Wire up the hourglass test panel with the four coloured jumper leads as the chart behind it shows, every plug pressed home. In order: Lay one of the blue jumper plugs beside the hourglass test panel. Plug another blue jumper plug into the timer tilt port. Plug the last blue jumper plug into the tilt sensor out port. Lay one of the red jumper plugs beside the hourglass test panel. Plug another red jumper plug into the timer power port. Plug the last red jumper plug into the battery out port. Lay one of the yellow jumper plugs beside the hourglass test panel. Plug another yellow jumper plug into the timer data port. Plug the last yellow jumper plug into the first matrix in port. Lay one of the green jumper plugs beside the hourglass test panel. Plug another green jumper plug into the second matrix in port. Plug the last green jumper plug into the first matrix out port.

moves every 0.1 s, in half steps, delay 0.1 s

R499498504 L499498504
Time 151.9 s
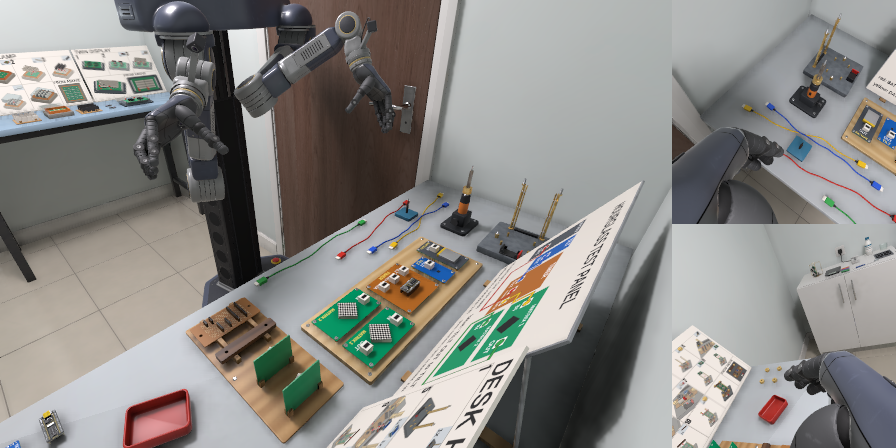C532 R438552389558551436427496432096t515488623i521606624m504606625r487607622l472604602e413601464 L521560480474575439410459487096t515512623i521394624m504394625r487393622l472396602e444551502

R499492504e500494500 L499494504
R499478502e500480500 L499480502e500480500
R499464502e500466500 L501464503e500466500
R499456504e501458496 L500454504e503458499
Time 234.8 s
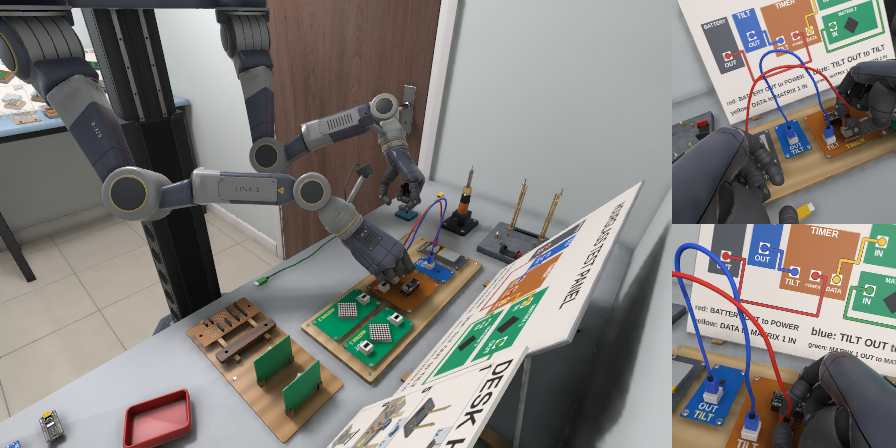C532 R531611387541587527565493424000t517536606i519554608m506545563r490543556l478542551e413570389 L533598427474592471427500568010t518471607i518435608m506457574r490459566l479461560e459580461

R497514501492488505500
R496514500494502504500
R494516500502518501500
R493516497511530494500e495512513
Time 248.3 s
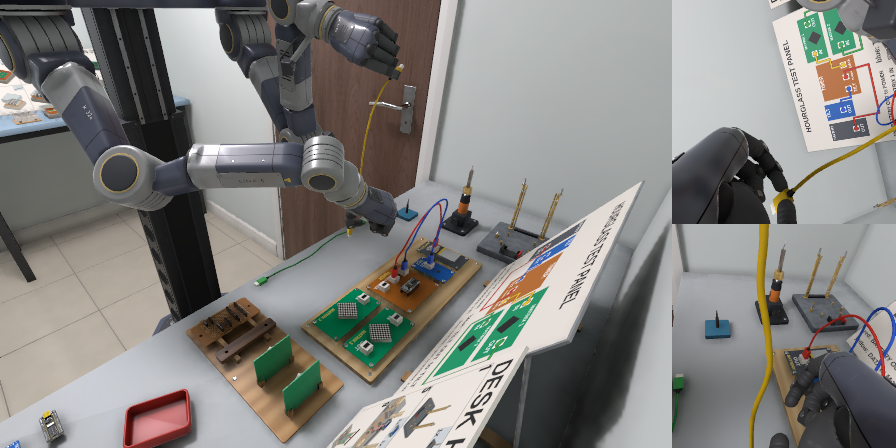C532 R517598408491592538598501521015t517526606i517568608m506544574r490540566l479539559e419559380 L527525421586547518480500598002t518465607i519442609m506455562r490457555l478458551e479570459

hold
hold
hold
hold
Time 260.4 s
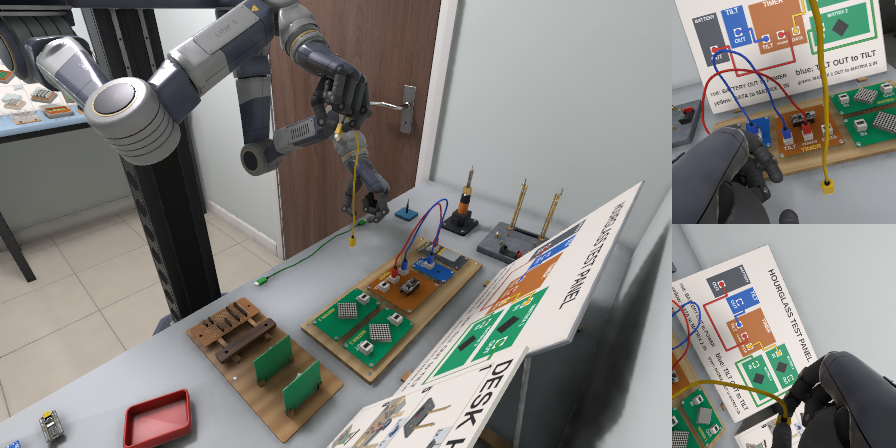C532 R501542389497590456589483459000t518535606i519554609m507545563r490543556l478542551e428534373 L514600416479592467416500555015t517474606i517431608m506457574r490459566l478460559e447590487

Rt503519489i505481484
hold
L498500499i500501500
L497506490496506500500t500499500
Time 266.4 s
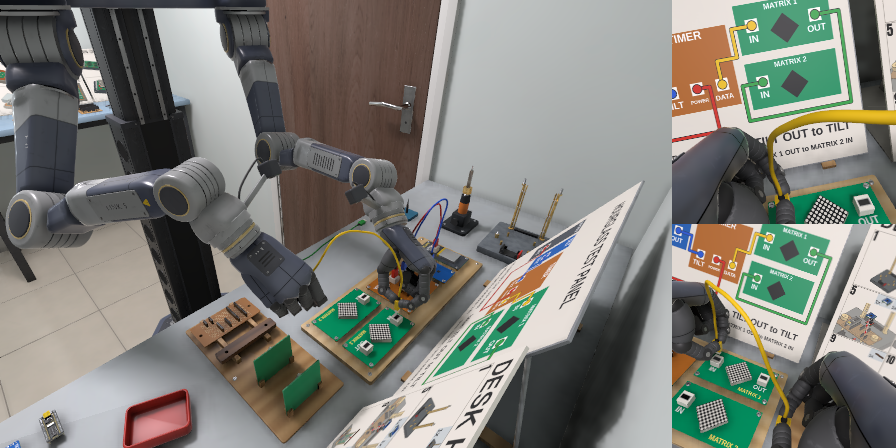C532 R489596351526592529573500432000t518535607i519554609m507545563r490543556l478542551e383574373 L526607358478588457417506556000t517465607i519447609m507456563r490458556l478458551e465573453

hold
L501510503501508498500
L501518503503516499500
L501516503502514501500
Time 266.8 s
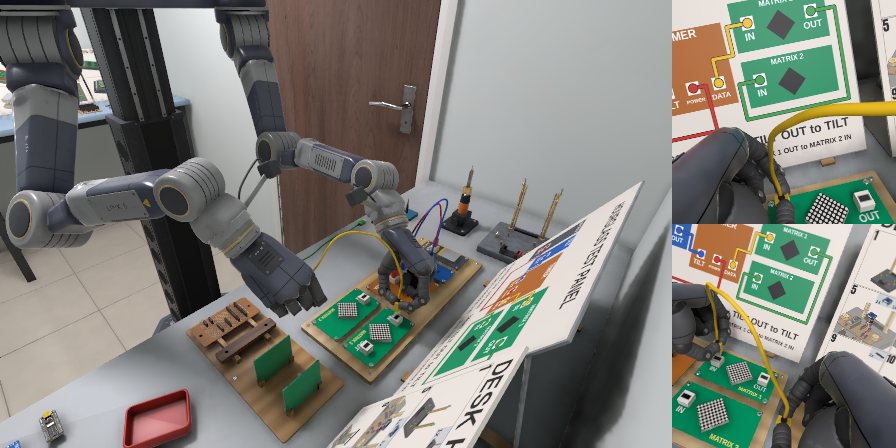C532 R489596351526592529573500432000t518535607i519554609m507545563r490543556l478542551e383574373 L527609358476588459420506559000t517465607i519447609m507456563r490458556l478458551e465573453

L501508503500508500500
L499506502500506500500
L497506501501506498500
L497510501504510495500
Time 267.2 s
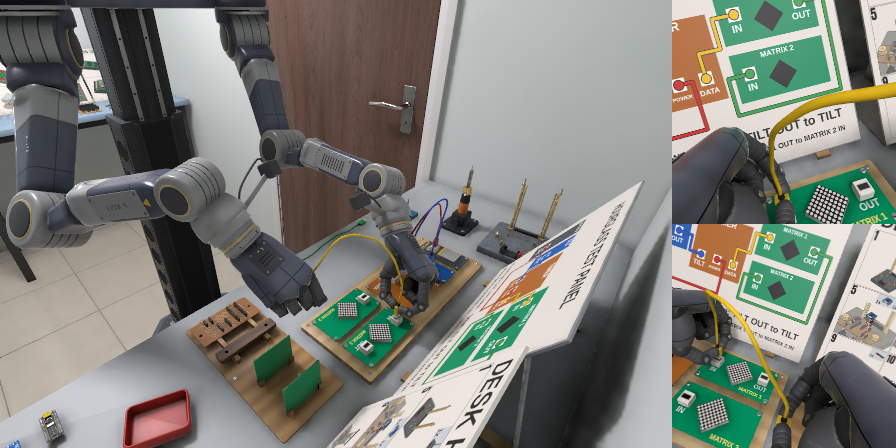C532 R489596351526592529573500432000t518535607i519554609m507545563r490543556l478542551e383574373 L527611358473588461424506565000t517465607i519447609m507456563r490458556l478458551e468572453

L497514503507512492500
L497514503504498495500
L498516506499482502500
L499516508491470512500
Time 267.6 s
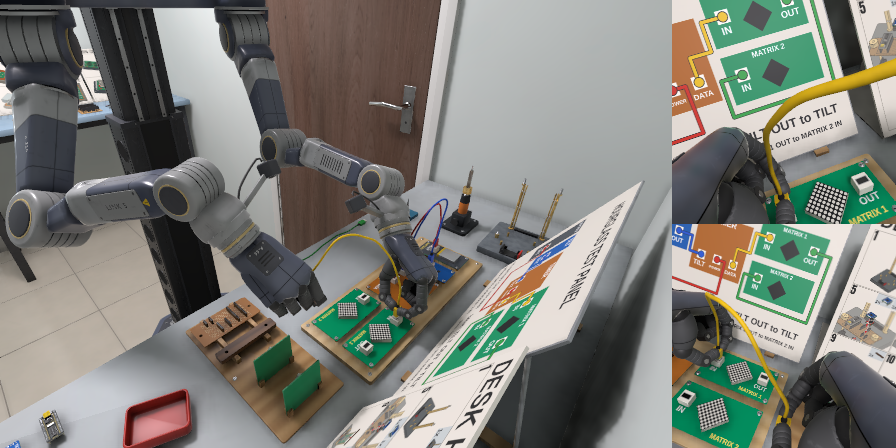C532 R488596352527592529573500432000t518535607i519554609m507545563r490543556l478542551e383574373 L526612358477590464425507566000t517465606i519447609m507456563r490458556l478458551e468571453

L499516508487470517500
Rt502519489i505481483 L498516506495494507500
L495518502507516494500
L495518502508516495500
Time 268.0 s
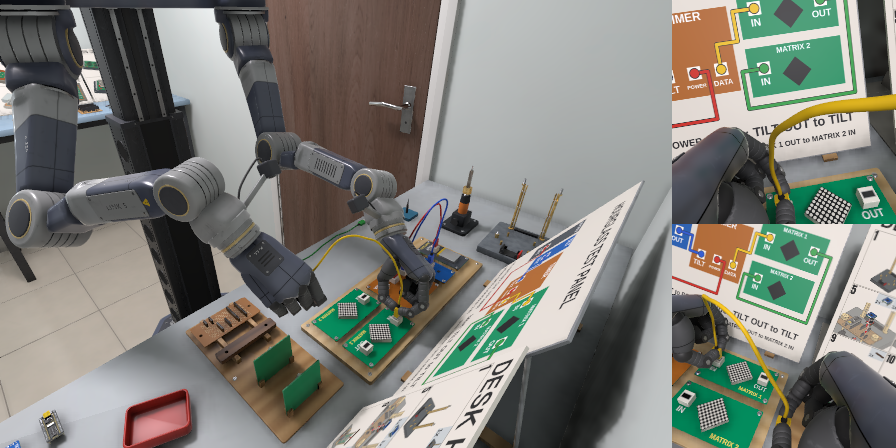C532 R488596352527592529573500432000t518535607i519554609m507545563r490543556l478542551e383574373 L527612358476587456418507557000t517465606i520447609m507456563r490458556l478458551e465574454

hold
L496516505
hold
hold
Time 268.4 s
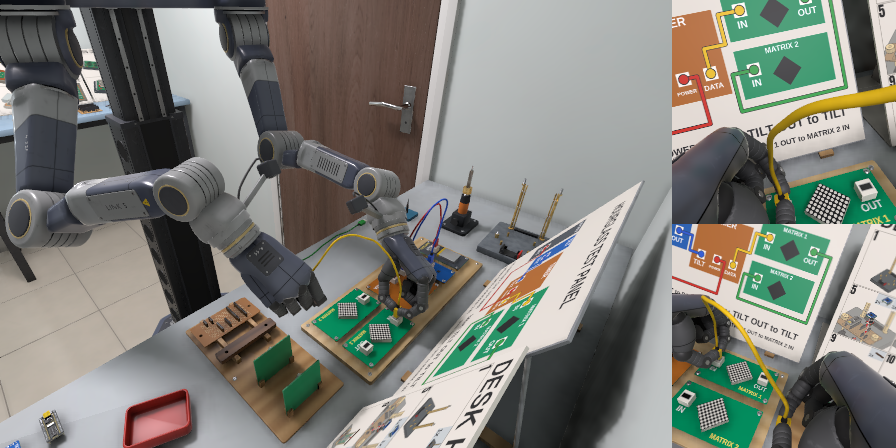C532 R489596351527592529573500432000t517535607i519554609m507545563r490543556l478542551e383574373 L527612358476588459421507561000t517465606i520447609m507456563r490458556l478458551e467573454

L496520505
L496522505
L496524505
L495522507
L495524507
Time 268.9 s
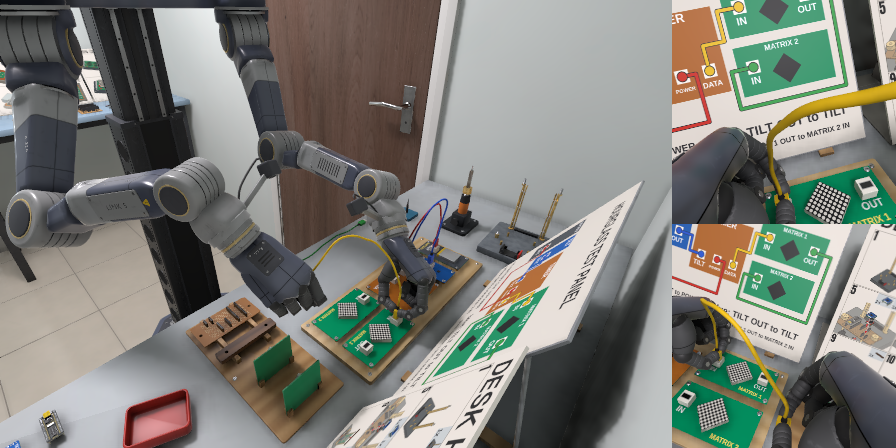C532 R489596351527592529573500432000t517535607i519554609m507545563r490543556l478542551e383574373 L527613358476588459421507561000t517465606i520447609m507456563r490458556l478458551e467573454

hold
hold
L496516505504500501500
L497510503504498501500
L499502502502496501500
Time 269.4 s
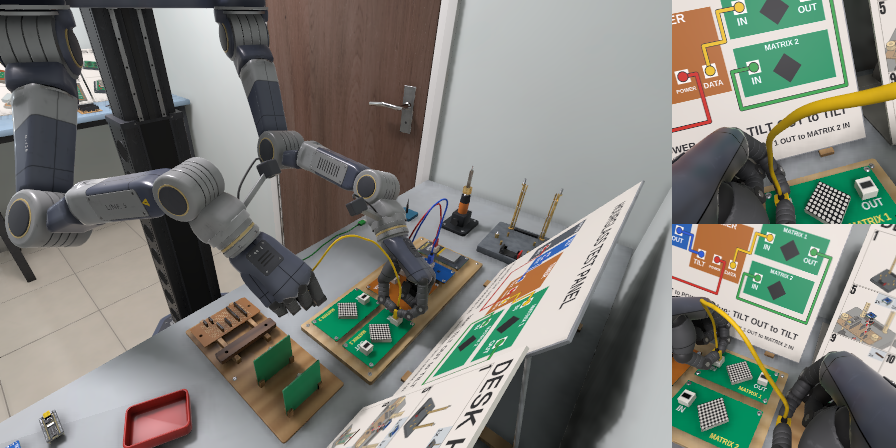C532 R488596351527592529573500432000t517535607i519554609m507545563r490543556l478542551e383574373 L527613358476588459421507561000t517465606i520447608m507456563r490458556l478458551e467573454

L499496502
L499496502
hold
L499496502
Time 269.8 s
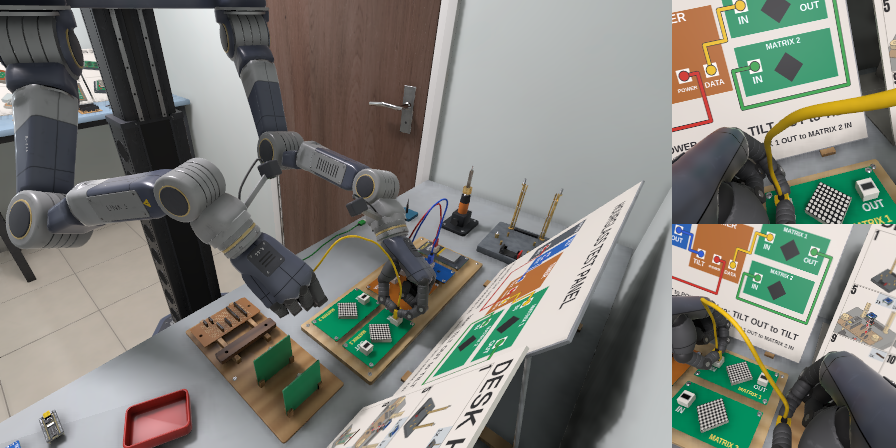C532 R489596351526592529573500432000t517535607i519554609m507545563r490543556l478542551e383574373 L527613358477588460420506560000t517465607i519447609m507456563r490458556l478458551e466573454

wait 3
R499498502 Lt502489494i502511493
Lt500500499i500501500
Lt500502500i500499500
Lt500503500i500497500
Lt500504501i500496500
Lt500507500i499489499m500501503r500501502l500501501
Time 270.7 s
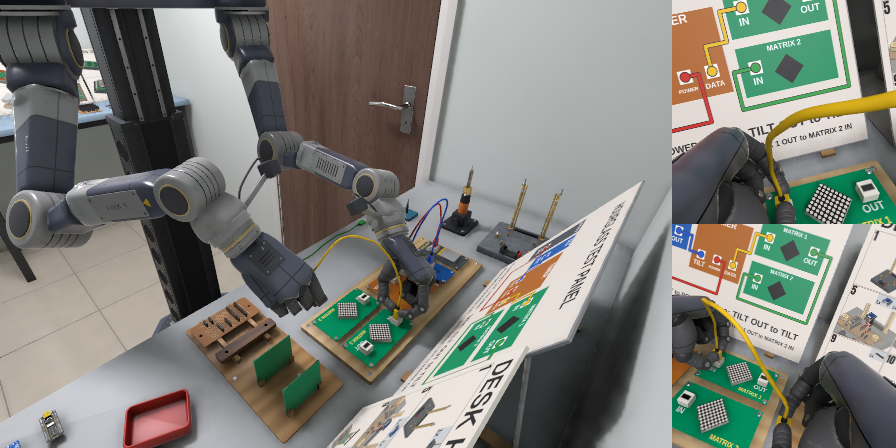C532 R489596351526592529573500432000t517535606i519554609m507545563r490543556l478542551e383574373 L527613358477588459420506559002t516467607i519446609m507456563r490458556l478458551e466573454

Li499490499m500500506r501503503l501503503
Lt501502499m500502507r500501506l501502505
Lt501498499m500500506r500501504l501501503
Lm500500505r500500503l500500502
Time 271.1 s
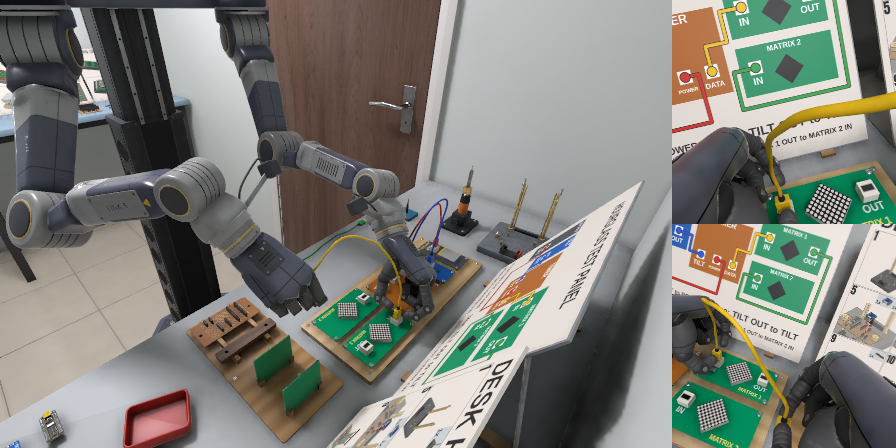C532 R489596351526592529573500432000t517535606i519554609m507545563r490543556l478542551e383574373 L527613358477588460420506559013t517474607i518435608m507456568r490460559l478461554e466573454

L500494504r500500502l500500502
L505484510m500500503r500500502
L511470517r500500502
L518454526r500500502l501500502
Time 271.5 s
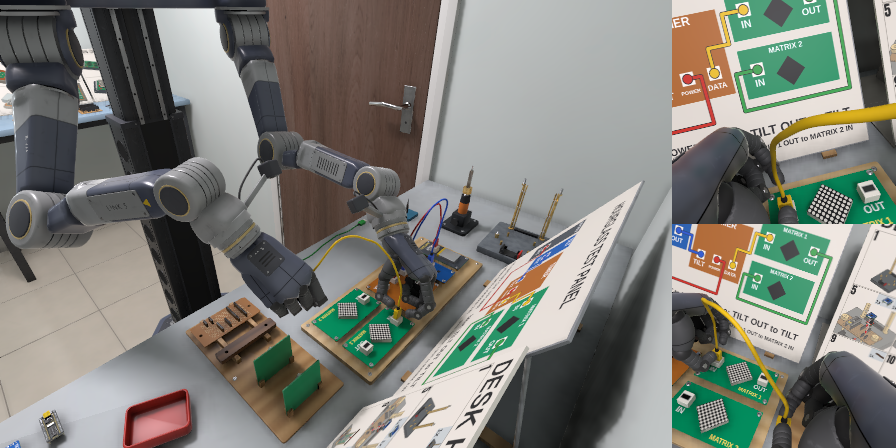C532 R489596351526592529573500432000t517535606i519554609m507545563r490543556l478542551e383574373 L527611359477588460420506559011t517471606i518434608m507457573r490460563l478461557e466573454

L519432533r500500502
L516404536502502501500r500500502
L510388542504504500500l500500501
L502384550504506500500l500500501
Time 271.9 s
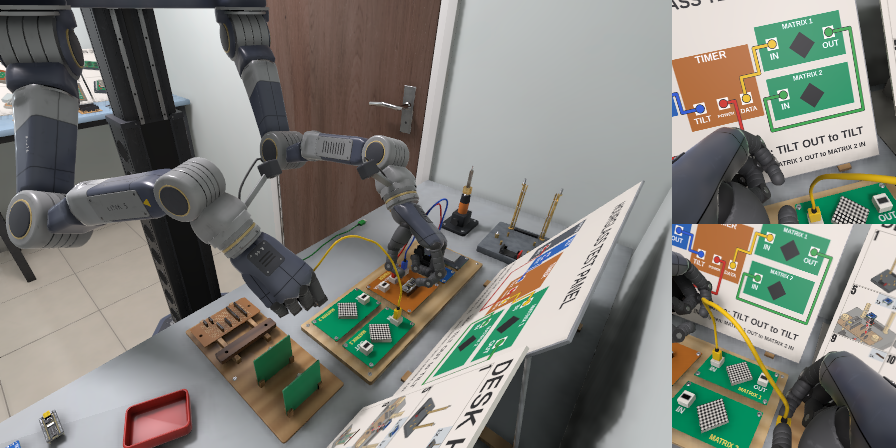C532 R489596351526592529573500432000t517535606i519554609m507545563r490543556l478542551e383574373 L531596365476589460420506560010t517471606i518434608m507457574r490460565l479461559e468573455

R505500508501502498500 L495402569504506501500
R520500520500504496500 L492434595504506501500
R543502538500504496500 L490464616504504500500
R566506557500504496500 L491488625504504500500
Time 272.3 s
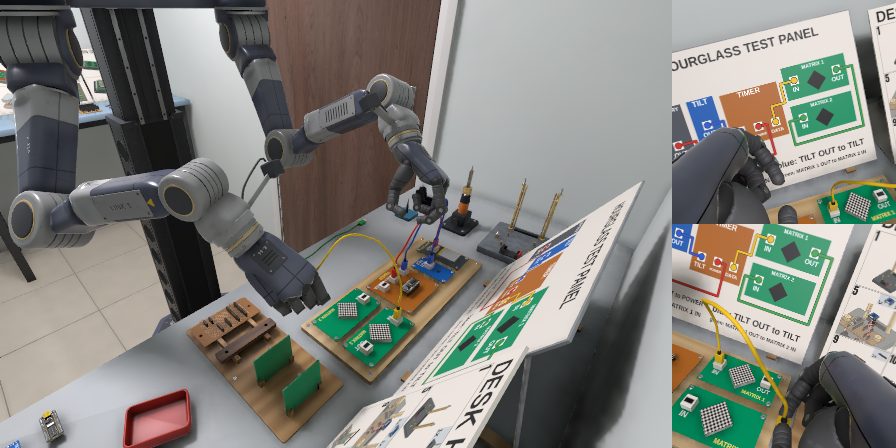C532 R491596353528592529572499431000t517535606i519554609m507545563r490543556l478542551e384575374 L531576381476590463422504563010t517471606i518434608m507457574r490460566l479461559e471573456

R579508567500506494500e555488506 L492514623506506502500
R581512567502506494500e561484508 L490540616506506502500
R579514567501506496500e565484514 L491566602504506501500
R579518567500506494500e565484520 L493590581504506501500
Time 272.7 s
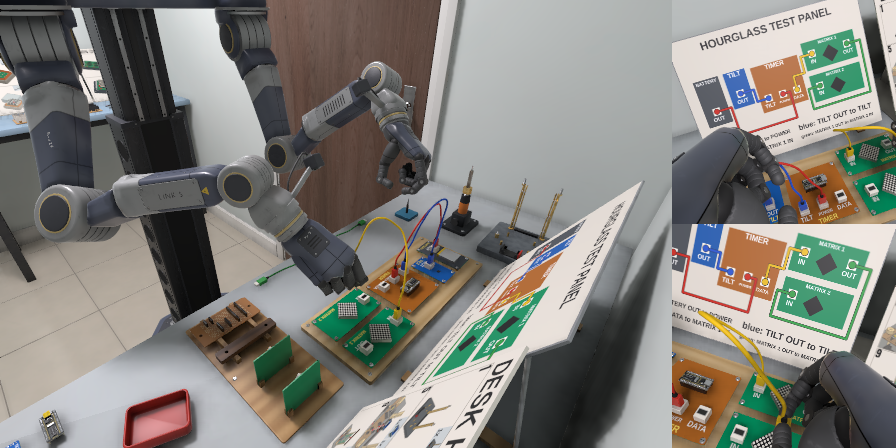C532 R508599367532590528569498428000t517535606i519554609m507545563r490543556l478542551e396572376 L529578407475591467424503565010t517471606i518434608m507457574r490460566l479461559e467580467

R563518554500506494500 L494590555504506500500
R535514532500506494500 L496572533504506500500
R520516516 L496544516
R518528515 L496518505
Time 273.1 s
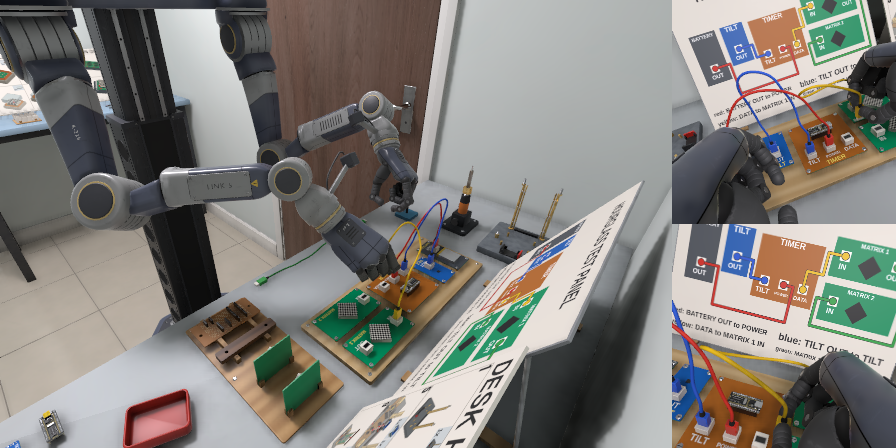C532 R522602378537589527566495425000t517535606i519554609m507545563r490543556l478542551e406570380 L528596420473592470427501568010t517471606i518434608m507457574r490460566l479461559e460587478

R516526515501502498500
hold
R499502502
hold
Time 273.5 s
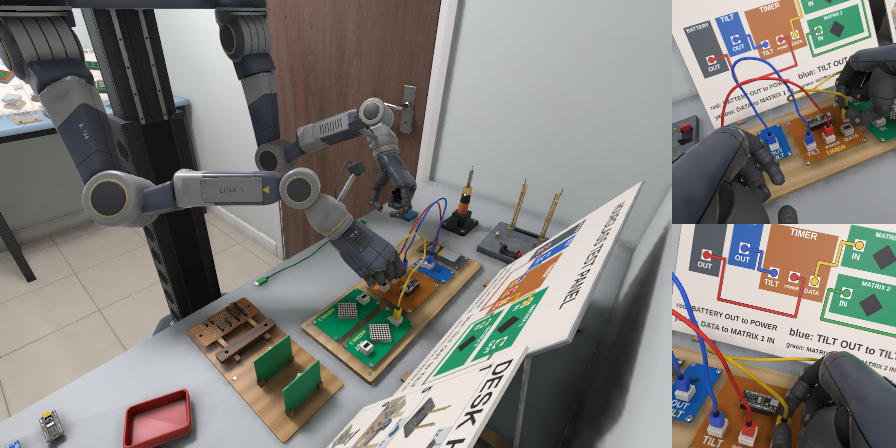C532 R525607381538588527565495424000t517535606i519554609m507545563r490543556l478542551e409570383 L528599421473592471427500569010t517471606i518434608m507457574r490460566l479461559e459587478

hold
Rt502518490i505480482
hold
R496498499
hold
